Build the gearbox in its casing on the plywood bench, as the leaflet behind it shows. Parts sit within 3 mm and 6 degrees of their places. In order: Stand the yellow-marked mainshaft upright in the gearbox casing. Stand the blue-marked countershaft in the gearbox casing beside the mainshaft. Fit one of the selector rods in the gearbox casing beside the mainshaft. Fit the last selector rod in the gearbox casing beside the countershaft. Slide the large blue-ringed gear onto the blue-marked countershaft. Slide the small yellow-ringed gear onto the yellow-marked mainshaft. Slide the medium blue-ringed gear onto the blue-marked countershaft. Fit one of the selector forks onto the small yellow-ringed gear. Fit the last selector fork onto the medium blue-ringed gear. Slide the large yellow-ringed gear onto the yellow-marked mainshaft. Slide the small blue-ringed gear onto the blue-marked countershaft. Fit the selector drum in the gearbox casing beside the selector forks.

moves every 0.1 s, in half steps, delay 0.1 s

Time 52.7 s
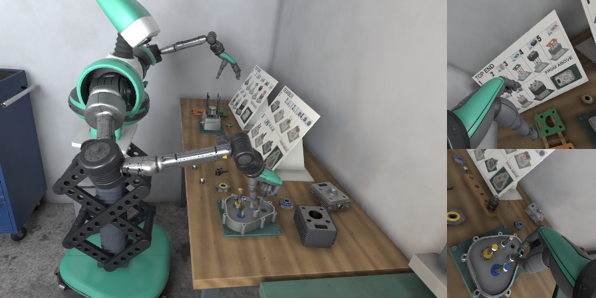C525 R538616428502600502580498560004t515533624i516559626m506545563r490542556l478542551e438586407 L513581662500600500403500474096t515512623i521394624m504394625r487393622l472396602e410561657

Ri499502500m500500502r500499502l500499501
Rm500498504r500499504l501498503
R500488500m500499507r500499507l501498505
R500468500m500500505r500499506
R498452510t500496500i500504500m500501504
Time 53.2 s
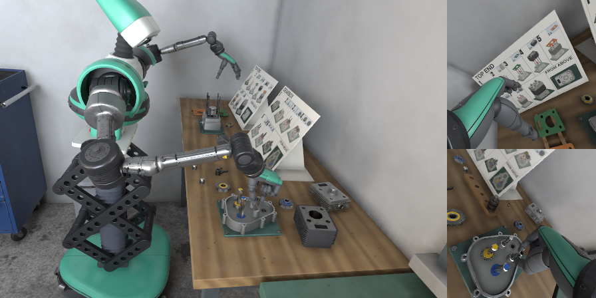C525 R538615428502600502580498560005t515532624i515561626m506544569r490541561l478539555e438585407 L513581662500600500403500474096t515512623i521394624m504394625r487393622l472396602e410561657

R494446529t500490500i500510500m500500502r500500502l500500502
R490456559t500485500i500515500m500500502r500500502
R485476589t500483500i499517500m500500502r500500502l500500502
R484494607t500482500i499517500
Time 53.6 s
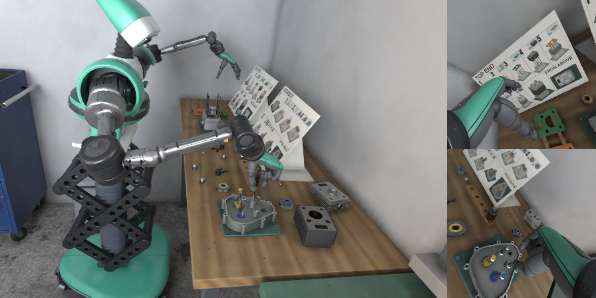C525 R536605437502600501580498560023t515521625i515574626m507544572r490540565l478539558e439583406 L513581662500600500403500474096t515512623i521394624m504394625r487393622l472396602e410561657

R481500612t500482500i500517500m500499502r500500501l501500502
R481502612t500482500i500517500
R480504614500500500500t500483499i500517498
R482506615t500487498i500512497
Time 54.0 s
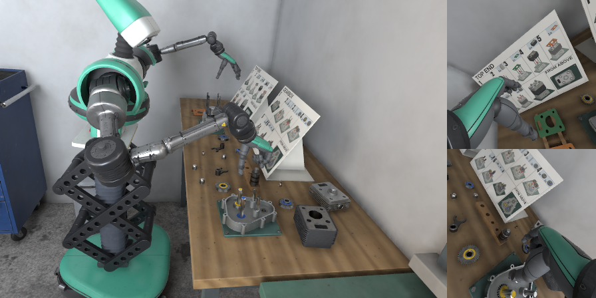C525 R532606463502600501580498560062t515494625i515600626m507543574r490540566l479539560e444586409 L513581662500600500403500474096t515512623i521394624m504394625r487393622l472396602e410561657

R482508613i501506498
R481510612
R481510612500500502500
R481510612i500503499
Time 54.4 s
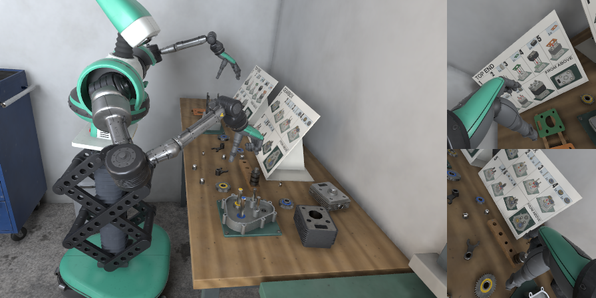C525 R528607484501600501580498560070t515488623i515603625m507543574r490540566l479539560e454594417 L513581662500600500403500474096t515512623i521394624m504394625r487393622l472396602e410561657

R481510612
R481512612
R481512612
R481512612
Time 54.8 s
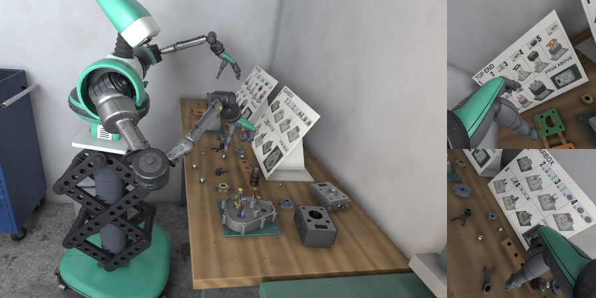C525 R524610511500600501580499559072t515487623i515605624m507543574r490540566l479539560e465600432 L513581662500600500403500474096t515512623i521394624m504394625r487393622l472396602e410561657

R481514612
R481514610
R481516610500502500500
R481516610
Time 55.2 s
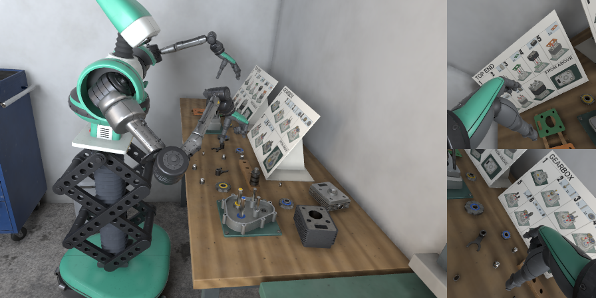C525 R521613532500600500580500559072t515487623i515605624m507543574r490540566l479539560e474604449 L513581662500600500403500474096t515512623i521394624m504394625r487393622l472396602e410561657

R481518610
R481518610
R481520610
R481522608
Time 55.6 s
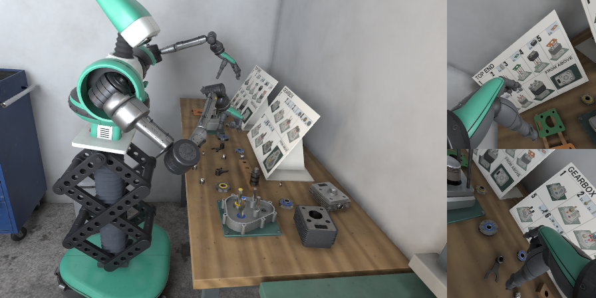C525 R517617556500600500581500559072t515487623i515605624m507543574r490540566l479539560e478606469 L513581662500600500403500474096t515512623i521394624m504394625r487393622l472396602e410561657

R482526605e505492583
R486526587500500500500
R492524560
R495518534
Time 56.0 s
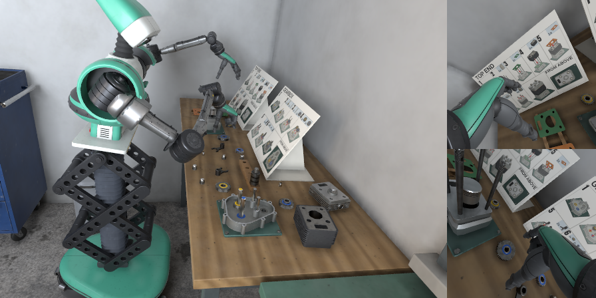C525 R513623577500600499581501559072t515487623i515605624m507543574r490540566l479539560e478604484 L513581662500600500403500474096t515512623i521394624m504394625r487393622l472396602e410561657

R498508512
hold
hold
R500500500
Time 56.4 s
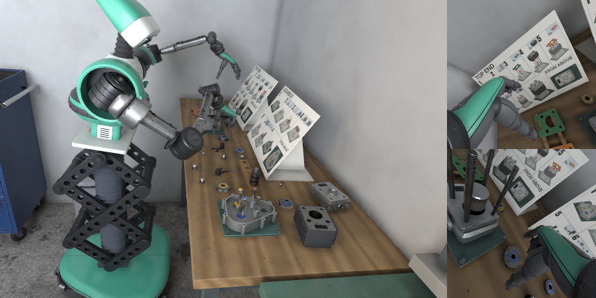C525 R513624579500600500581500559072t515487623i515605624m507543574r490540566l479539560e478604485 L513581662500600500403500474096t515512623i521394624m504394625r487393622l472396602e410561657

Rm500500501
Ri502501500m499501512
Ri505501500m498511532
Ri507501500m499540546
Ri506500500m501559536
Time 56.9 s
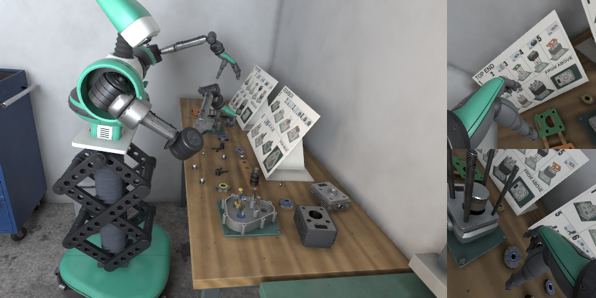C525 R513624579500600500581500559074t515487623i519605624m505548599r490540566l479539560e478604485 L513581662500600500403500474096t515512623i521394624m504394625r487393622l472396602e410561657

Rm502549516
Rm501527502
hold
hold
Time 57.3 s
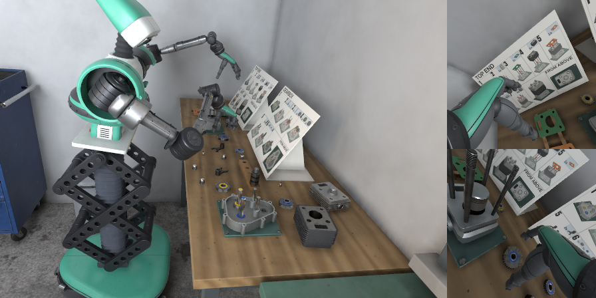C525 R513624579500600500581500559096t515487623i523601626m506605626r490540566l479539560e478604485 L513581662500600500403500474096t515512623i521394624m504394625r487393622l472396602e410561657

R502510498t500505502i500497500m500493500
R505522497t500511502i500492500m500488500
R505530497t500512501i501493499m500489500
R502530498t500512500i501495498m500489500
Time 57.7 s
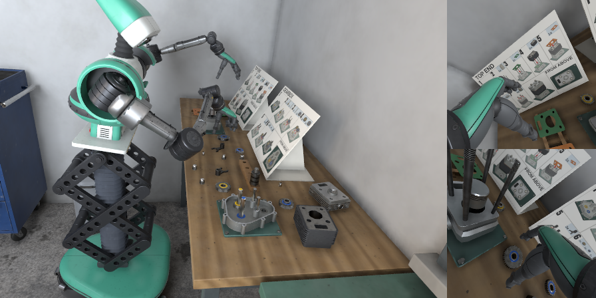C525 R514628578500600500581500559083t515496624i523593626m506596626r490540566l479539560e477606484 L513581662500600500403500474096t515512623i521394624m504394625r487393622l472396602e410561657

R500528500i500494499m500495500
R498524500i500496500m500495500
R498514500t500503498i500496500m500496500
Rt500499500i500497500
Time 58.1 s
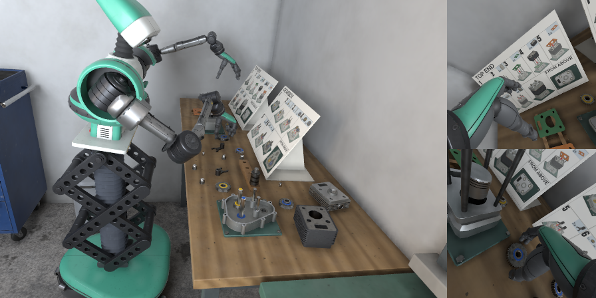C525 R514633578500600500581500559068t515505624i524588625m506588626r490540566l479539560e476608484 L513581662500600500403500474096t515512623i521394624m504394625r487393622l472396602e410561657

Rt500506500i500495500m500494499r500500498l500500498
Rt500502500i500499500m500499500r501500500l500500499
Rt500501500i500498500m500498500r500500501l500500501
Rt500504500i500495500m500495500r500500501l500500501
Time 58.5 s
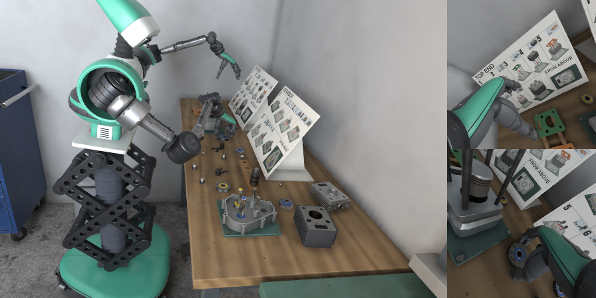C525 R514633578500600500581500559062t515508624i524584625m506585625r490540566l479539559e476608483 L513581662500600500403500474096t515512623i521394624m504394625r487393622l472396602e410561657

Ri500495500
Rt500505500i500495500m500495500
Rt500504500i500501500m500495500
Rt500501500i500499500m501500500
Rt501509499i500495499m500497499r500500498l501500499
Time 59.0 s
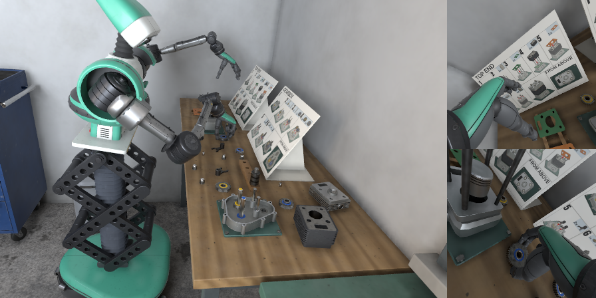C525 R514633578500600500581500559054t515511624i524580625m506579625r490540566l478539560e476608483 L513581662500600500403500474096t515512623i521394624m504394625r487393622l472396602e410561657

Rt501518498i499491499m500493498r500500497l501500497
R500496500t501522497i499489499m500490498r500500497
R500478498500502498500m500490498r500500497l501500497
R502460492500504498500t501522496i499488498m500488497r500500497
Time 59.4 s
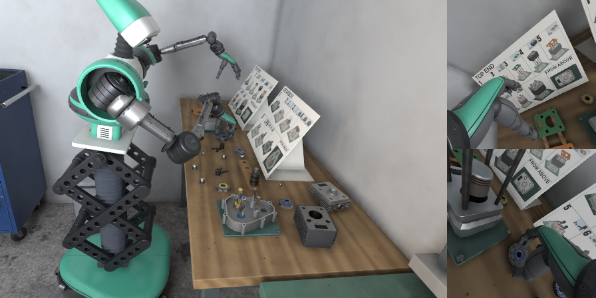C525 R514633578500600500581500559051t515513624i524579625m506579625r490540563l479539557e476607484 L513581662500600500403500474096t515512623i521394624m504394625r487393622l472396602e410561657

R503450466500510500500r500500497l500500498
R506452434500516500500r500500497l500500498
R507460407500520500500l500500498
R508468395500522500500r500501497l500501498e499502426
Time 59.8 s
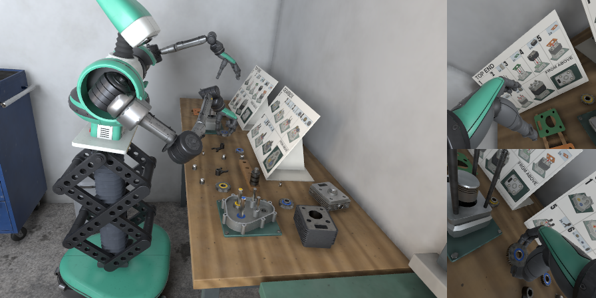C525 R515623569501600500586499552050t515513624i524578625m506578625r490540560l479539554e477607476 L513581662500600500403500474096t515512623i521394624m504394625r487393622l472396602e410561657

R509474389500524502500e496502422
R511476390500524502500e492502423
R511480390500524502500r499501499l500501499e485502425
R509480389498522502500e481498425
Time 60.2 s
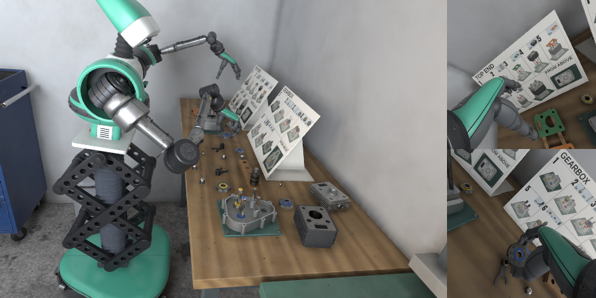C525 R517617543501600501594499534050t515513624i524578625m506578625r490541557l479540552e475607460 L513581662500600500403500474096t515512623i521394624m504394625r487393622l472396602e410561657

R509480388498522500500e477496424
R509482388500524500500r500501499l500501499e473494425
R509484388500524502500e470490426
R511484390498524502500
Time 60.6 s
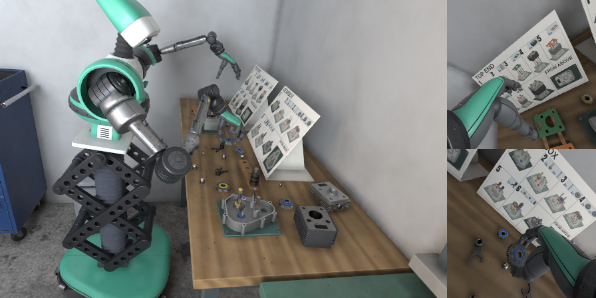C525 R518614523501600501598499520050t515513624i524578625m506578625r490542556l478542551e470606444 L513581662500600500403500474096t515512623i521394624m504394625r487393622l472396602e410561657

R509484389498522502500
R509484389500522500500
R509484388500524500500
R509486388498524500500
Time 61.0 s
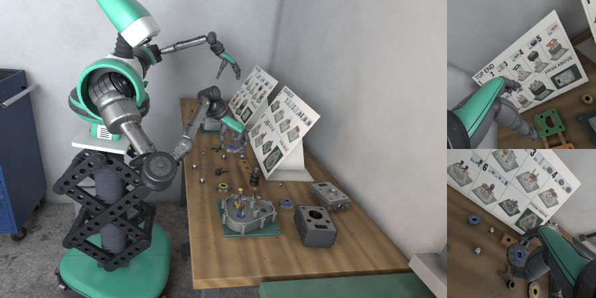C525 R520611500501600501600499504050t515513624i524578625m506578625r490542556l478542551e461603429 L513581662500600500403500474096t515512623i521394624m504394625r487393622l472396602e410561657

R509488389498522500500
R511488390500522502500e448460438
R511488390500524502500
R509488389500524500500t502523497r500501500
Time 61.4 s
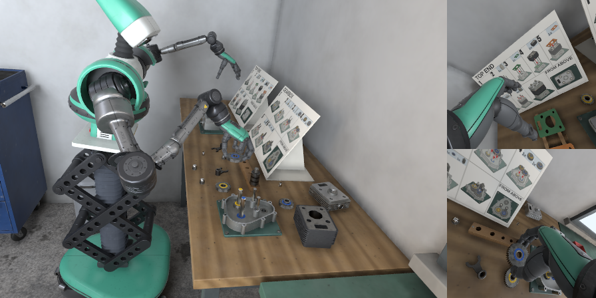C525 R523608473500600501599500485050t515513624i524578625m506578625r490542556l478542551e449595415 L513581662500600500403500474096t515512623i521394624m504394625r487393622l472396602e410560657

R509490389498522500500
R509490389498522500500
R509490389500524500500
R508492391500524500500
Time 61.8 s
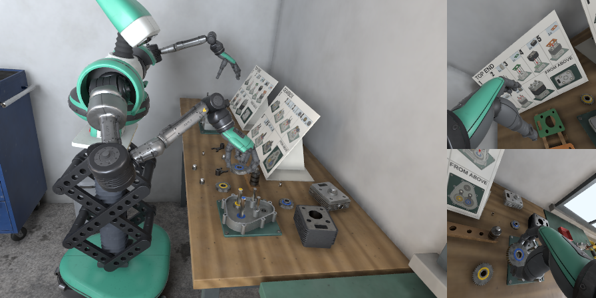C525 R525607453501600501596500471050t515513625i524578625m506578625r490543556l478542551e437586407 L513581662500600500403500474096t515512623i521394624m504394625r487393622l472396602e410560657

R510496394498522500500
R508504402498520500500
R506510422498516500500
R503510447498512500500
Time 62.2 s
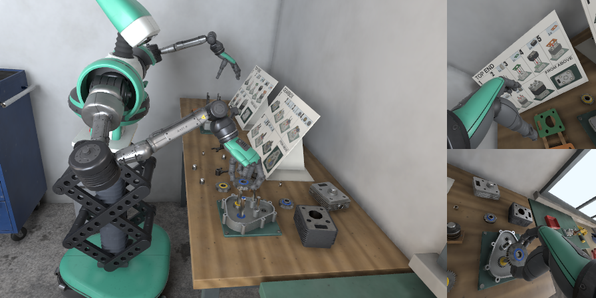C525 R526607431501600501590500456050t515513625i524578625m506578625r490543556l478542551e431589406 L513581662500600500403500474096t515512623i521394624m504394625r487393622l472396602e410560657

R501504474
hold
R500498500
hold
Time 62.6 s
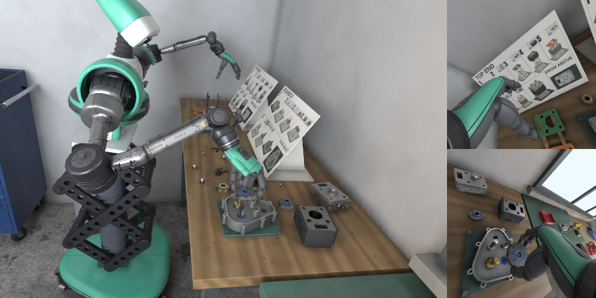C525 R527608426501600500588499453050t515513625i524578625m506578625r490543556l478542551e430590407 L513581662500600500403500474096t515512623i521394624m504394625r487393622l472396602e410560657

R500500502
R500504502502500502500
R500510502
R500514502
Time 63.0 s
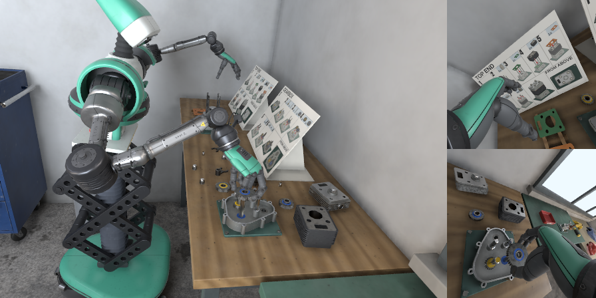C525 R527609426500600501588500453050t515513625i524578625m506578625r490543556l478542551e430590407 L513581662500600500403500474096t515512623i521394624m504394625r487393622l472396602e410560657

R498518502
R498526500
R500536500
R500544500
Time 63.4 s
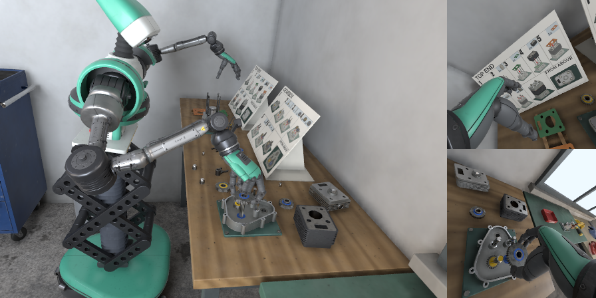C525 R527614426500600501588500453050t515513625i524578625m506578625r490543556l478542551e429592408 L513581662500600500403500474096t515512623i521394624m504394625r487393622l472396602e410560657

R500544500
R498542500
R498540500
R500530500
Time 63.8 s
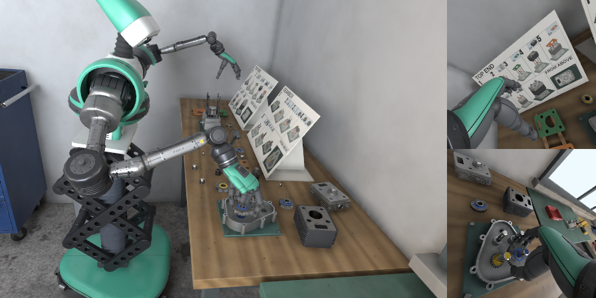C525 R527623426500600501588501453050t515513625i524578625m506578625r490543556l478542551e426596409 L513581662500600500403500474096t515512623i521394624m504394625r487393622l472396602e410560657

R500516500
R500504500
hold
hold
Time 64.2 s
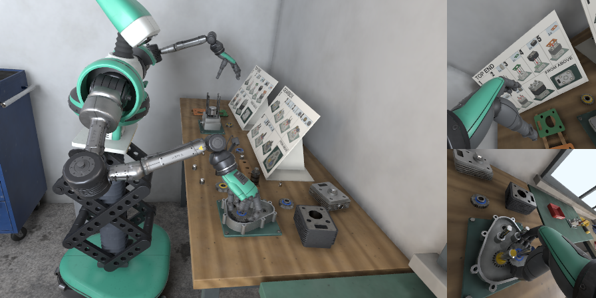C525 R527627426500600501588500453050t515513625i524578625m506578625r490543556l478542551e426597410 L513581662500600500403500474096t515512623i521394624m504394625r487393622l472396602e410560657

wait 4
Lr500502501
Li501500500m501500500r500525500l501510505
Li502500500m502500500r501555484l504540505
Li502500500r502558458l507562483
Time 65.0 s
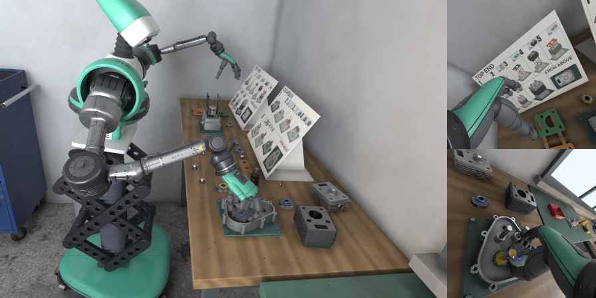C525 R527627426500600501588500453050t515513625i524578625m506578625r490543556l478542551e426597409 L513581662500600500403500474096t515512623i522395624m505394625r488437614l475425609e410560657

Lr502536446l506551456
Lr501512464l503523457
Lr501501486l500501475
Lr500500496l500499494
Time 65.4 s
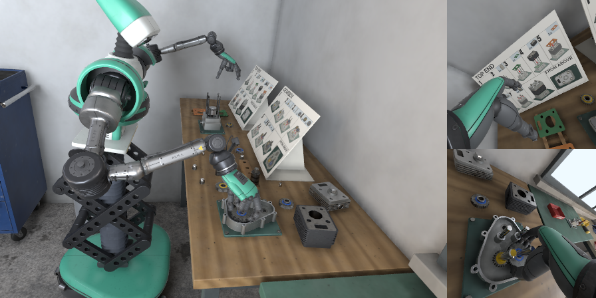C525 R527627426500600501588500453050t515513625i524578625m506578625r490543556l478542551e426597409 L513581662500600500403500474096t515512623i523394624m506394625r490460568l479462563e410560657

R500502500t502517498i499492500m499493499 Lr500500498l501500498
Rt500505500i500498500m500498500 Ll501500498
Rt500499500i500501500m500501500
Rt500499500m500501500
Rt500499500i500502500m500502500 Ll500500499
Rt500498500i500502500m500503500
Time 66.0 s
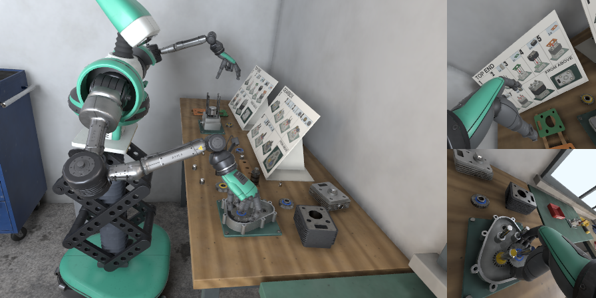C525 R527627426500600501588500453055t515510625i524581625m506579625r490543556l478542551e426597410 L513581662500600500403500474096t515512623i523394624m506394625r490460566l479461560e410560657

Rt500497500i500503500m500505500
Rt500498500
R500496500m500506500 L501500496500502500500t500497501i501506501m500503500
R500480498 L504506482500514500500t500491501i501512501m500509500
R502462498 L506514471500526500500t500488501i500514501m500512500
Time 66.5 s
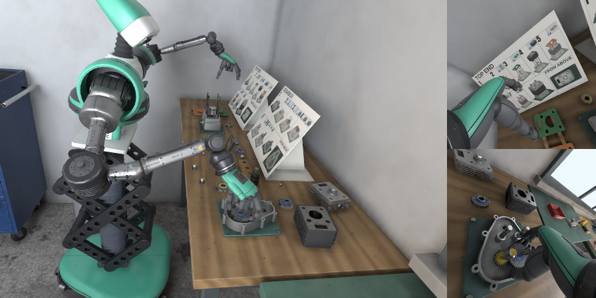C525 R527625426500600501588500453060t515509625i524583625m506584625r490543556l478542551e426596409 L513581660500600500403500478094t515509624i524402625m506398625r490460566l479461560e410560657

R500444500m500501501r500499502l500499501 L507522465500532500500t500488500i500512500m500512500
R500436500t500501500m500499501r500498504l500500503 L507528465500534500500t500489500i500511500m500512500
R502432502500496500500r500499503l500499503 L507532465498536500500t500487500i500511500m500512500
R505432507500490500500t500502500r500499506l501498506 L505532466498538500500t500487500i500510500m500512500
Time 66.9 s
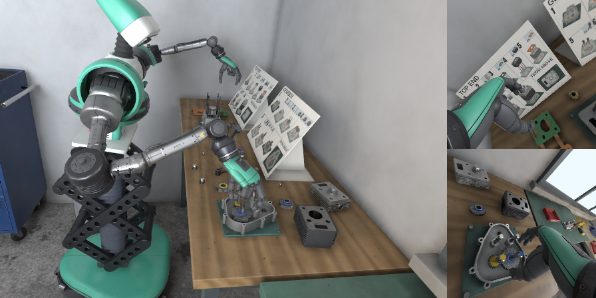C525 R527613426500600501589500454060t515509625i524583625m506584626r490541559l478541553e429592408 L515587653500600500400500502062t515493624i524417626m506414625r490460566l479461560e410561657

R517430526500480500500e530448484 L505532466500536500500t500495500i500505500m500505500
R529434545500474500500r500499505l500500503e541430482 L507532469500534500500t500497500i500503500m500505500
R534442554500474500500r500500502l500500502e540418484 L506530471500532500500t500502500i500501500m501500500
R532452552502476500500r500500502e543454499 L505526475498528500500t500489499i499507499m500506499r500500499l500500499
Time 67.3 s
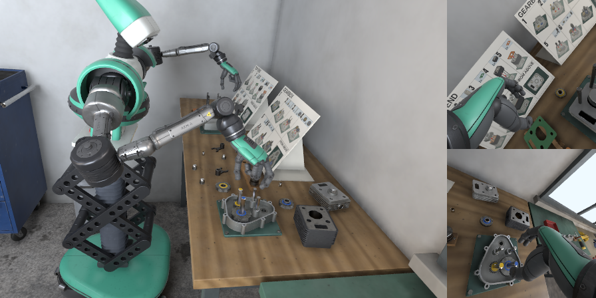C525 R532599434500600500595500469058t515510625i524583625m506584626r490540565l478540558e437579404 L516594646500600500404500528049t515486624i524423626m506421625r490460566l479461560e412563657

R534454552502474500500e561512523 L505524477498528500500t500497500i500500499m500502500r500499500l500499500
R543454566502470500500 L506528473500532500500t500489499i500504499m500506499r500500499l500500499
R550450576500468498500 L507532469500534500500t500502500i500497500m500499500r500500501l500500501
R553450580500466498500 L507536469500536500500t500503500
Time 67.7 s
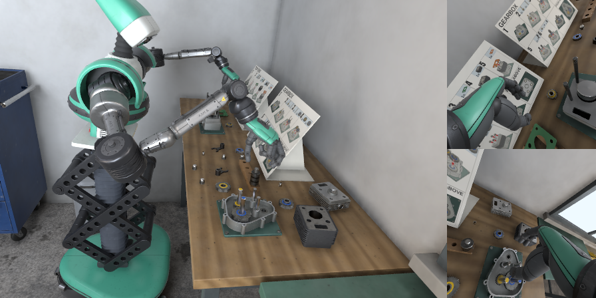C525 R540589447499600501599501489058t515510625i524583625m506584626r490540566l478539559e453583412 L517600640500600500413500549037t515478624i523426625m506426625r490460565l478461559e416565656

R551452580500468498500 L506536471498536500500i500497501
R547458577500470498500 L506534471498536500500l501500500
R541470568500472498500 L505534468500536500500
R530486551500478498500 L505534468500536500500
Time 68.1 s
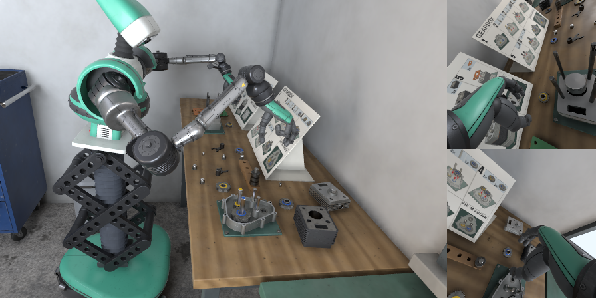C525 R550581463499600500599501512058t515510625i524583625m506584626r490540566l478539559e469583424 L519607634500600500429500570045t515483624i523423626m506423625r490460566l479461560e421569655

R520498533500488498500 L505534468500536500500
R509502514 L507534469500536500500
L506536471500536500500
L504538472500536500500
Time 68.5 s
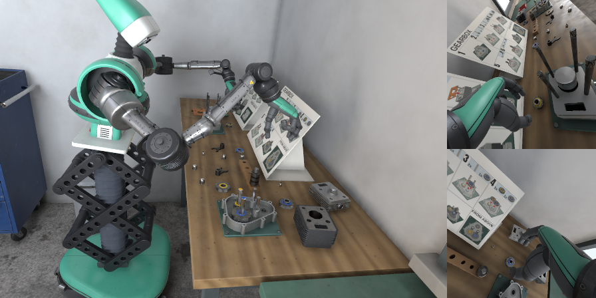C525 R553581468500600500599500517058t515510625i524583625m506584626r490540566l478539559e472583427 L520616627500600500453500588045t515483624i523423626m506423625r490460566l479461560e429574653

L503536474500534500500
L505534478500532500500e532512486
L503528484500526500500
L502514492
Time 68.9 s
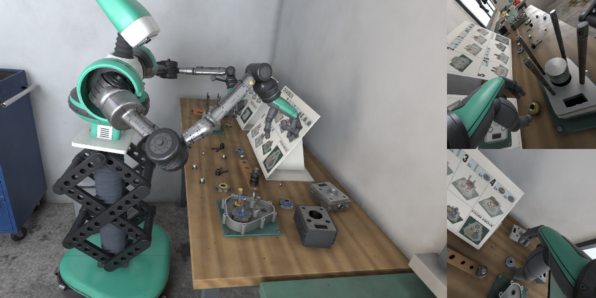C525 R553581468500600500599500517058t515510625i524583625m506584626r490540566l478539559e472583427 L521623623500600500471500596045t515483624i523423626m506423625r490460566l479461560e435577650

R500498500500498500500
hold
R498500500500500500500
L498504502
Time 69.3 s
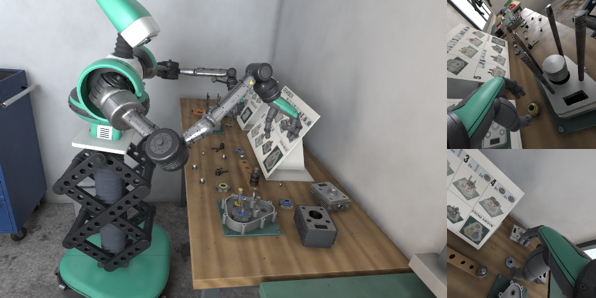C525 R553581468500600500598500518058t515510625i524583625m506584626r490540566l478539559e472583427 L521623623500600500472500596045t515483624i523423626m506423625r490460566l479461560e436577650

L495516503
R500498500 L493526503500500498500
L495534503
L498534502
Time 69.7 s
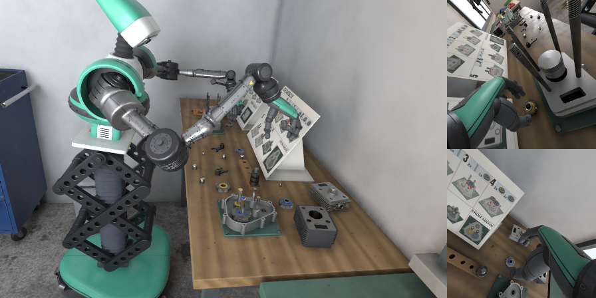C525 R553581468500600500598500518058t515510625i524583625m506584626r490540566l478539559e472583427 L520628623500600500472500596045t515483624i523423626m506423625r490460566l479461560e434579650

L500532500
L500524500
L498512500
hold
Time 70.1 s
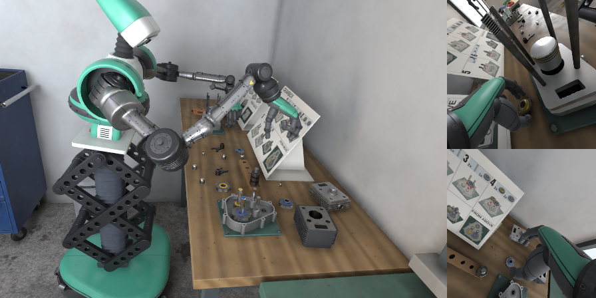C525 R553581468500600500598500518058t515510625i524583625m506584626r490540566l478539559e472583427 L520633623500600500472500596045t515483624i523423626m506423625r490460566l479461560e434580650

hold
hold
R500500500 Lt500495501i500505500m500504501
hold
Lt500495500i500506500m500505500
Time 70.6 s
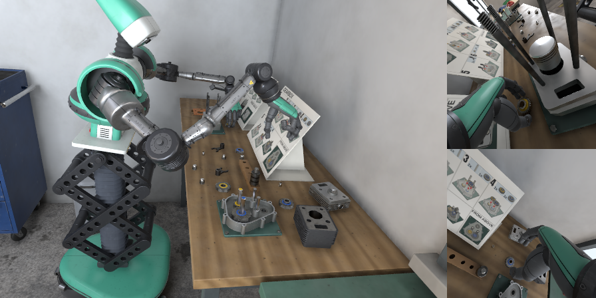C525 R553581468500600500598500518058t515510625i524583625m506584626r490540566l478539559e472583427 L520633623500600500472500596038t515480625i523427626m506426626r490460566l479461560e434580650

Lt500494500i500506500m500506500
Lt500497500i500503500m500506500
Lt500497499m500501499
L500500500t501489497i500505498m500503498r500500498l500500498
